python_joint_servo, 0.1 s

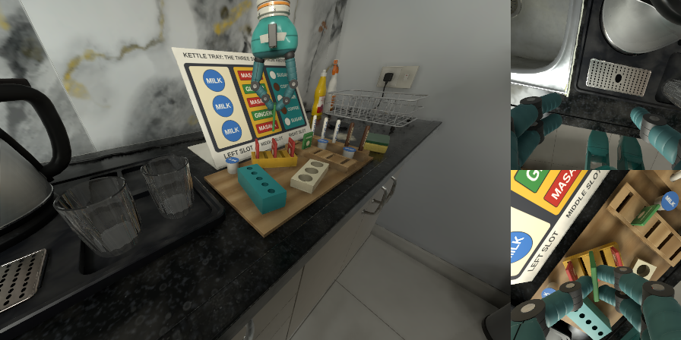R joints 87 77 -71 95 -83 93 -6, 476 -344 152, -5 -6 -100, -73 -68 8, 1, tips 0 -10 145, 12 8 147, -12 8 147. L joints 133 72 -114 114 -63 72 -23, 410 208 219, 1 -1 -100, 19 -98 1, 70, tips 0 44 146, 12 -42 147, -12 -42 147. Torso joints 477. Base. Head -38 30. Camera 179 -56 215, 68 -53 -50, -62 -79 0
right.servo_j([1.518, 1.336, -1.243, 1.651, -1.448, 1.615, -0.102])
right.gripper.move(0.001)
right.move_thumb(0.000, -0.010, 0.145)
right.move_index(0.012, 0.008, 0.147)
right.move_middle(-0.012, 0.008, 0.147)
left.servo_j([2.314, 1.262, -1.984, 1.993, -1.093, 1.251, -0.406])
left.gripper.move(0.070)
left.move_thumb(0.000, 0.044, 0.146)
left.move_index(0.012, -0.042, 0.147)
left.move_middle(-0.012, -0.042, 0.147)
torso.move(0.477)
base.move(0.000, 0.000, 0.000)
head.move(-0.663, 0.524)

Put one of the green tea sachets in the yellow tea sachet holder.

right.servo_j([1.482, 1.286, -1.251, 1.701, -1.490, 1.570, -0.212])
right.gripper.move(0.000)
right.move_thumb(0.000, -0.001, 0.141)
right.move_index(0.012, 0.001, 0.144)
right.move_middle(-0.012, 0.003, 0.144)
left.move_thumb(0.000, 0.045, 0.146)
left.move_index(0.012, -0.043, 0.147)
left.move_middle(-0.012, -0.043, 0.147)
head.move(-0.662, 0.523)
